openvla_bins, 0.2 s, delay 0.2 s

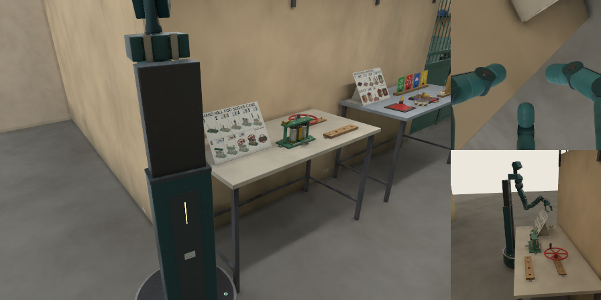R -328 -156 1809, -4 59 81, -46 71 -54, 44, tips 0 -31 153, 26 15 152, -26 15 153. Base. Camera 797, -3 -91 -41

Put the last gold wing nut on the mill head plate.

128 128 128 128 128 128 77 128 128 128 128 128 128 128 128 128 147 127 112
